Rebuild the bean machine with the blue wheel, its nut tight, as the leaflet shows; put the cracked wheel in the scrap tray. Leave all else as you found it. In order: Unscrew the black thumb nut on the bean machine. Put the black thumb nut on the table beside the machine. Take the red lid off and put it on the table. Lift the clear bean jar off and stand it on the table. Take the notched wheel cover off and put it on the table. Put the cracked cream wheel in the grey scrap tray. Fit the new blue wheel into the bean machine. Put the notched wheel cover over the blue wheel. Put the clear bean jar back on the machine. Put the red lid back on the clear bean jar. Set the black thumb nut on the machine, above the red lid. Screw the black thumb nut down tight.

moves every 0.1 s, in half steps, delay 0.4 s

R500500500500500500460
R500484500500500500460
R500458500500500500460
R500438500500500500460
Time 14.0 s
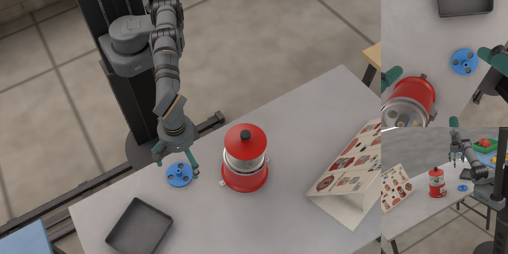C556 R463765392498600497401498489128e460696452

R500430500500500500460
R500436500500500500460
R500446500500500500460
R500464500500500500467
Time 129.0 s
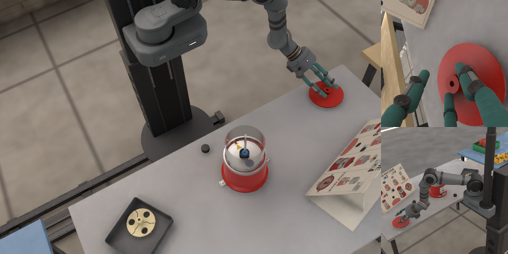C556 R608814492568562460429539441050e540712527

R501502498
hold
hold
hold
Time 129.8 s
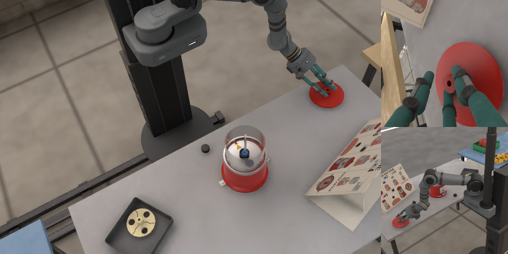C556 R608814492568562460430539441035e540713527

hold
R502500501
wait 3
R490462493500502500500
R477426480502504501500
R457418460503510502500
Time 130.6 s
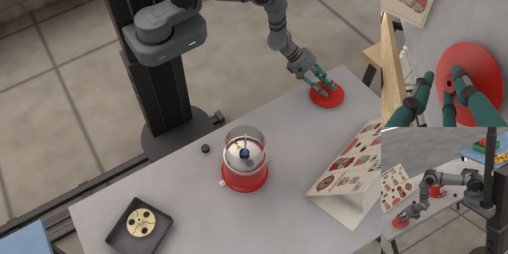C556 R608815492568562460430539441035e541713527

R438430441503514502500
R431438434501516503500
R429440433501518503500
R426440433502518504500
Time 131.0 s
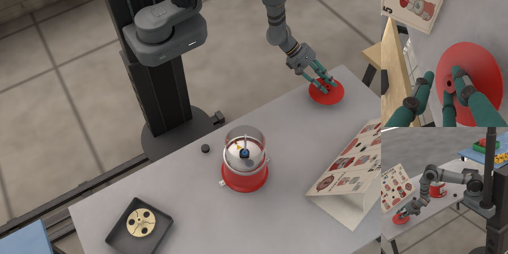C556 R605805490567562459428539443035e538705527

R426440433503518502500
R428440432502518501500
R426440433499518502500
R426440433499518502500e440452490
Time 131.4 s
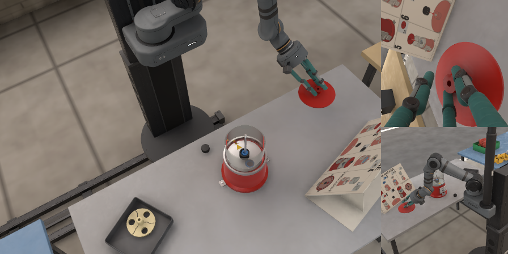C556 R590791476560565453421539452035e530689520

R426440433500518500500
R426440433500516500500
R428442432499516502500
R429442433499518502500
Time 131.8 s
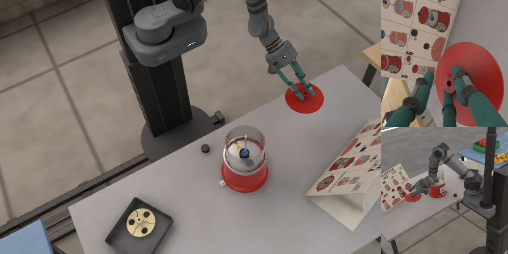C556 R576780463554566447416538462035e518676515

R428440434498518499500
R427440436498518499500
R428442434497518501500
R429442433496516500500
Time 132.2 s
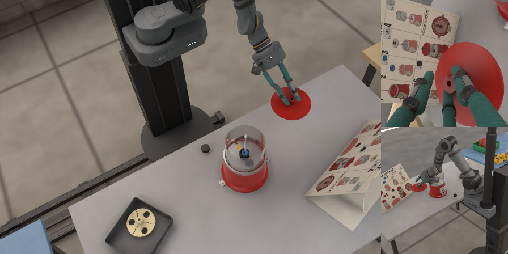C556 R558765447545566440411537474035e505666512

R428444434497516498500
R425454432497518498500
R421466427496518500500
R423482428494518498500
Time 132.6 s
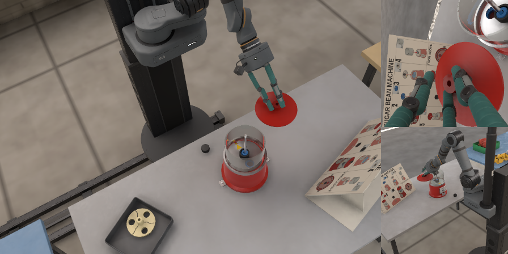C556 R542752433537566434408537486035e494659513

R431496437495516497500
R451514458497512498500
R474526478
R488520492
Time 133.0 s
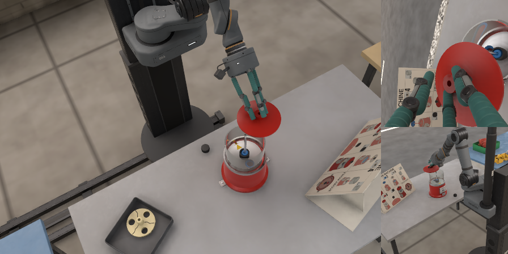C556 R525743417529563428408538497035e487656511

R496508500500502500500
R499500502
hold
hold
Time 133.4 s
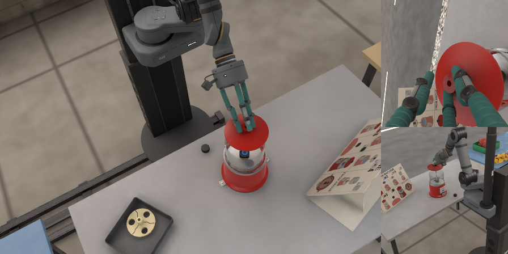C556 R516747409525562425408539502035e486657503

R500506500
R500512500
R500514500
R499512502
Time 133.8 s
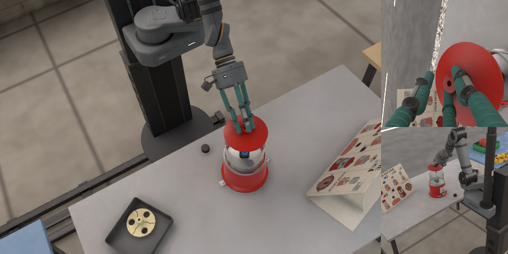C556 R516747409524562425408539503035e486658502

R499510502
R499510502
hold
hold
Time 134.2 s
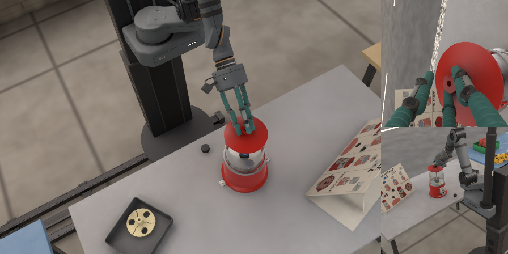C556 R516750409524562425408540503035e486658500

R502498501
hold
hold
R500506500
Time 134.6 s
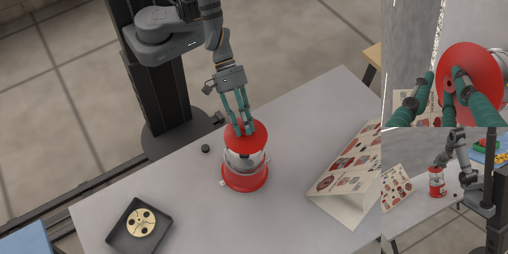C556 R515752409524562425408539503035e487659499

R500512500
R499516502
R499516502
R499516502
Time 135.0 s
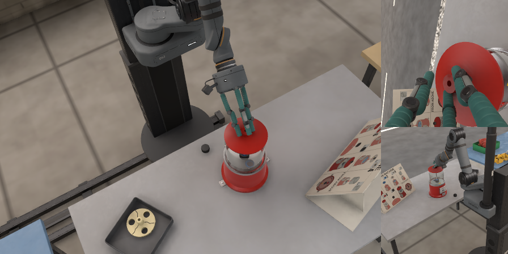C556 R516752409524562425408539503035e487659499

hold
hold
R500510500
R501506498
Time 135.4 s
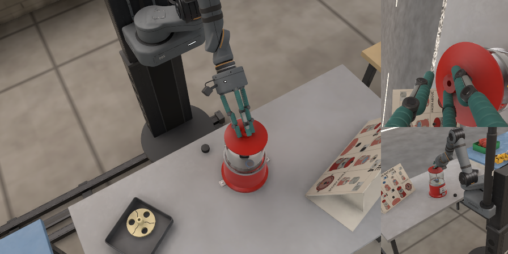C556 R516753409525560424408540502035e488660497

R501504498
R502504501
hold
R501504503
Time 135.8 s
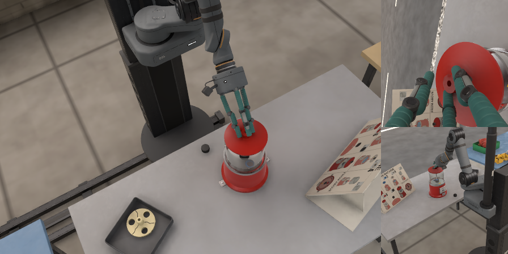C556 R516753409524561425408540502035e488660497

hold
R500504504
hold
R498504503
R496504502
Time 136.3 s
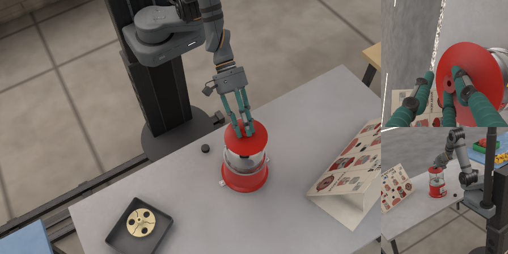C556 R516753409524561425408540503035e488660497

R497504501
R498500499
hold
R499498497
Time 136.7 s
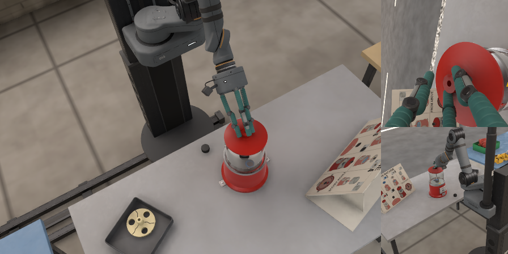C556 R515754409524561425408540503035e487660497

R502498497
hold
R502498501
hold
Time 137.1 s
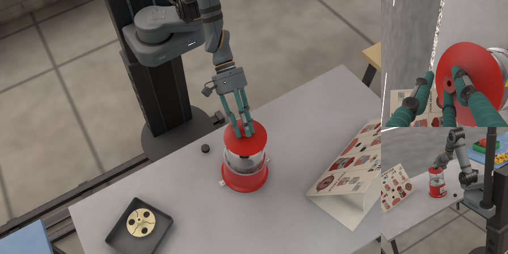C556 R515754409524562425408539503035e487660497

R501500503
hold
hold
hold
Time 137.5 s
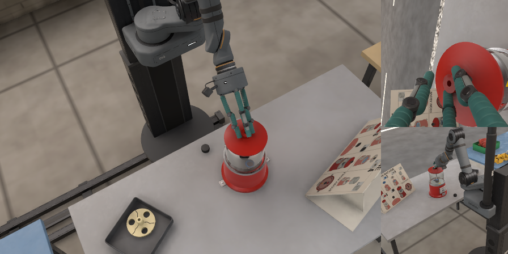C556 R516754409524562425408539503035e488660497

R500504500
R500508500
R502508501
hold
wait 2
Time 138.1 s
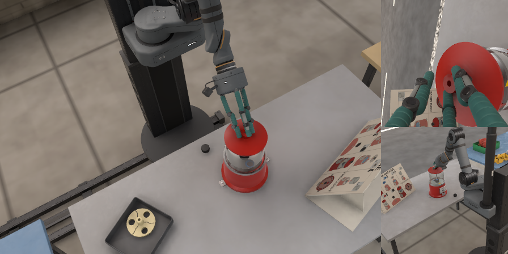C556 R516754409524562425408539503035e488660497

R500508500
R500520500
R500522500
R501518503
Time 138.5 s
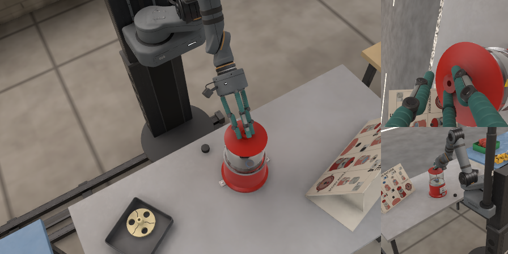C556 R516756409524562425408539503035e488661496

R501510503
R500506500
hold
R500500500
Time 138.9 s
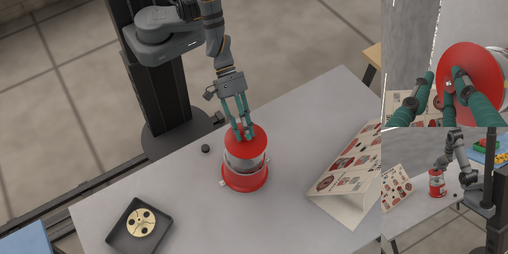C556 R516759409524561425408539503035e489663493

hold
hold
R502500501500500500513
hold
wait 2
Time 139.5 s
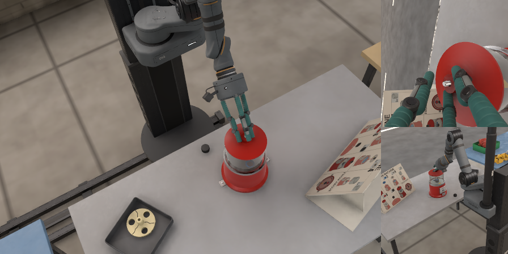C556 R516761409524562425408539503035e489663492

hold
hold
hold
hold
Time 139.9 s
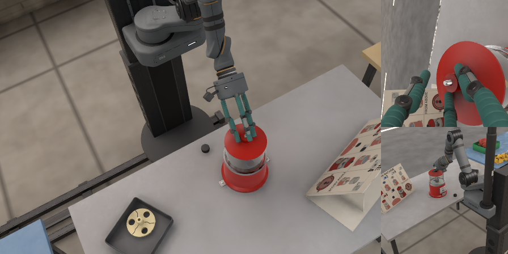C556 R516760409524561425408539503048e490663492

R497464501500500500508
R495430504503500502500
R480442516516498505500
R464476527525498509500
R454498527530498512500
R455510526528498511500
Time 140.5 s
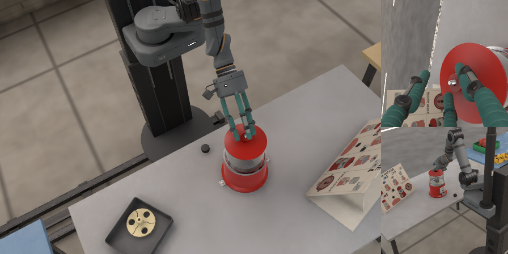C556 R516758409524562425408539503049e489662494

R456520524527500510500
R459524526525498509500
R463522528525496509500
R454532534531496511500
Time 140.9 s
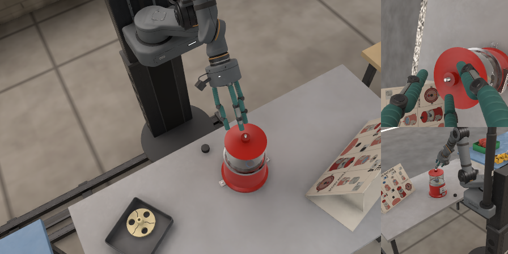C556 R508750415520576438405531508056e482655502

R438548544543496514500
R437568545543496514500
R452586533534496510500
R466598526525498509500
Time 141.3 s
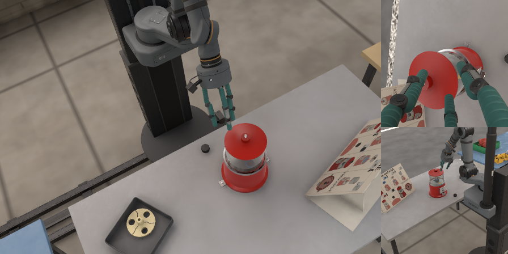C556 R500754420515586451404523512056e473653498

R471602522519498508500
R474602519517498506500
R474600519518500505500
R477596516514500504500
